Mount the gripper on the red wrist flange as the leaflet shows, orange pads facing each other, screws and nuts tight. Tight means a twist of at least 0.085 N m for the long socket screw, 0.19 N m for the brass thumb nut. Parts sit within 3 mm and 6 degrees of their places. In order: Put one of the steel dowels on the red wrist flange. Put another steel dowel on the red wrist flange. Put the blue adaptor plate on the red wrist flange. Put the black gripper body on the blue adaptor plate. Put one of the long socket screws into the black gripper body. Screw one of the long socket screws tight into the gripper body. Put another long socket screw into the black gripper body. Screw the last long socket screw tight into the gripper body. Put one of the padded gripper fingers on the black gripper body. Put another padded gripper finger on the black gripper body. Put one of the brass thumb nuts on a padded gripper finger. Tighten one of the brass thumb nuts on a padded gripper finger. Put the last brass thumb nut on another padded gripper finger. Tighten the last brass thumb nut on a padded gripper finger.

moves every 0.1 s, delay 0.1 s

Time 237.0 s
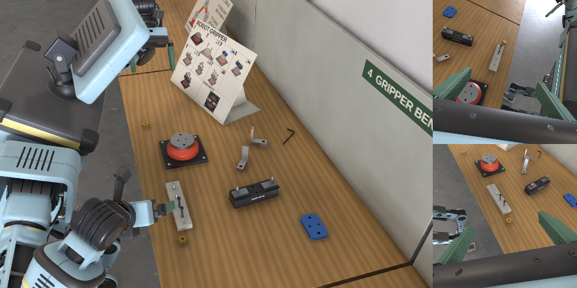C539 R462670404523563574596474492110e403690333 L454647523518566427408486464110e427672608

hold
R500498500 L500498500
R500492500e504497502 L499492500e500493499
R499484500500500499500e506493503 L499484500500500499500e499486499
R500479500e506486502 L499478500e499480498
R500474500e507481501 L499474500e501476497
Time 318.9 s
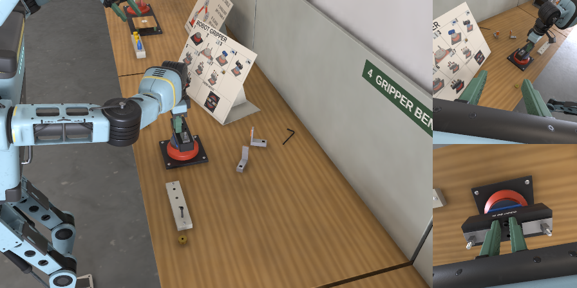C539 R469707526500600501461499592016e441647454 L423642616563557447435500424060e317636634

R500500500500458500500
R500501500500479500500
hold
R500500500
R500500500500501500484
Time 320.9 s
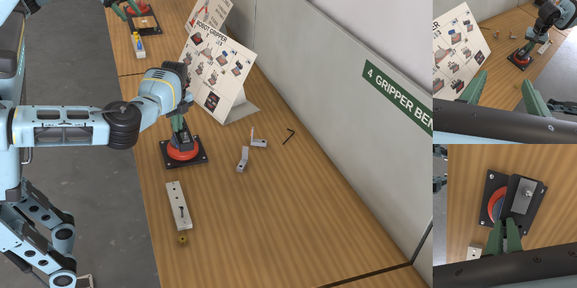C539 R469707526500600501579499561008e440650455 L423642616563557447435500424060e317636634

R500500499500555500500
R500500499500554500500
R500500499500554500500
R500500499500554500500
R500500499500555501500
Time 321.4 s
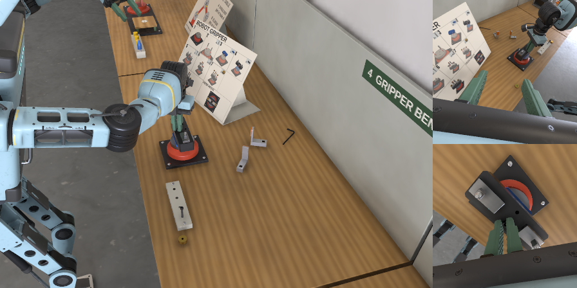C539 R469707526500600501588501453007e440653455 L423642616563557447435500424060e317636634

R500500499499554501500
R500499499499554500500
R500499499500555500500e497509502
R500499499500555500500
R500499499500555500500
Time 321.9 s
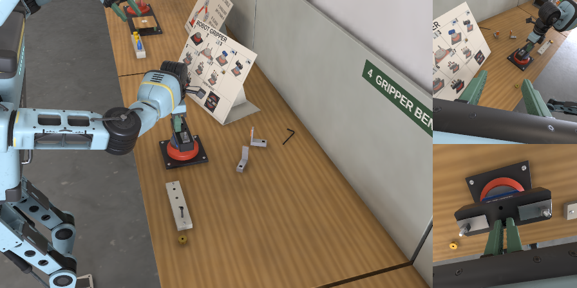C539 R469707526500600501515501401007e438656455 L423642616563557447435500424060e317636634

R500499499500554500500
R500499499500554501500
R500499499500555501500
R500499499499554500500
R500499499499554500500
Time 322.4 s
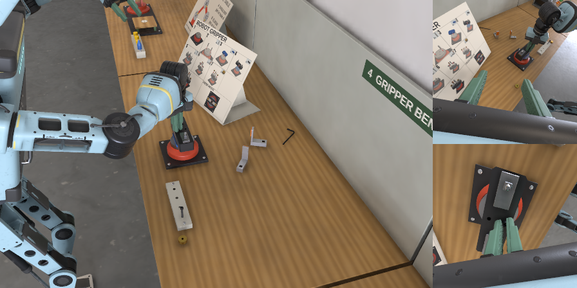C539 R469707526500600502422501438007e437660456 L423642616563557447435500424060e317636634

R500499499500555501500
R500499499500542501500
R500499499499519500500
R500499499499505500500
hold
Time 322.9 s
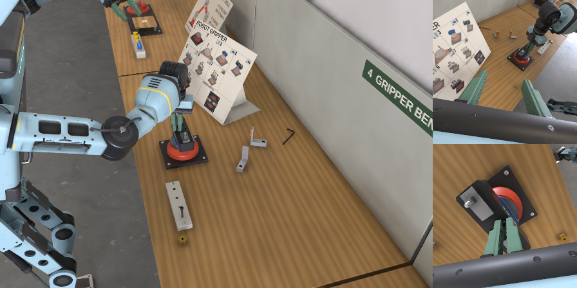C539 R469707526500600501401500512007e435662457 L423642616563557447435500424060e317636634

hold
R500499499500500500510
R500499499500500500508
hold
hold
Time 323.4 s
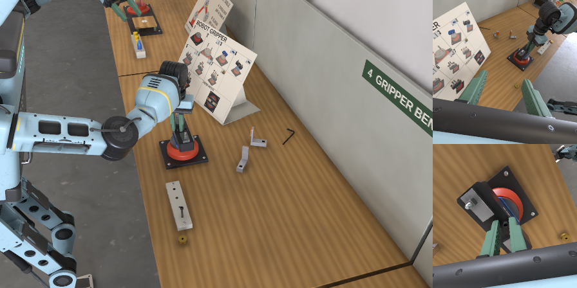C539 R469707526500600501401500513015e435662457 L423642616563557447435500424060e317636634

R500500501500487500500
R500500501500466500500
R500500500500453500500
R500500500500449500500
R500500500500448500500
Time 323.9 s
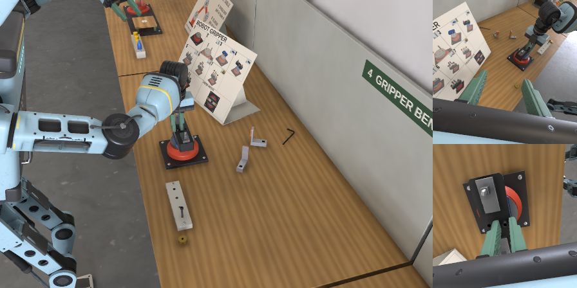C539 R469707526500600501412500452015e437659456 L423642616563557447435500424060e317636634

R500499500500448500500
R500499500500448500500
R500500500501448500500
R500500500501448500500e502498498
R500500500500448500500
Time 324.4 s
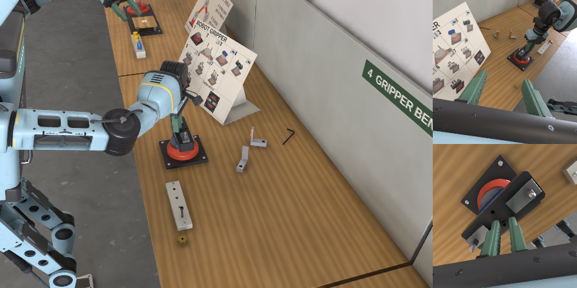C539 R469707526500600501482501402015e438656456 L423642616563557447435500424060e317636634

R500500500500448500500
R500499500501447499500
R500500500501448499500
R500500500500449500500
R501500500500449500500
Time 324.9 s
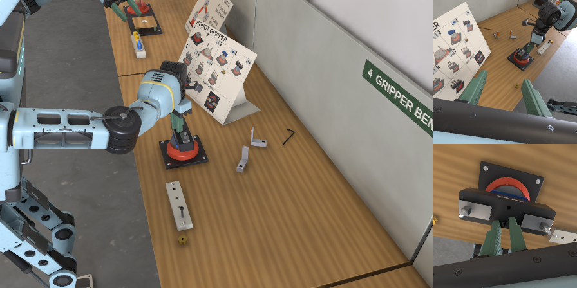C539 R469707526500600501579501439015e439653455 L423642616563557447435500424060e317636634

R500500500500448500500
R500500499500448500500
R500499500500449500500
R500500500500449500500
R500500500500448500500
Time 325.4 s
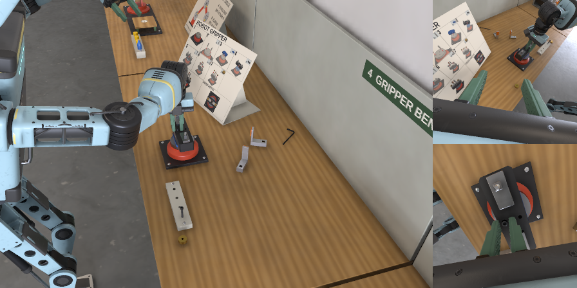C539 R469707526500600501594500533015e440650455 L423642616563557447435500424060e317636634

R500500500500448500500
R500500500500448500500
R500500500500448500500
R500499500500448500500
R500500500500447500500
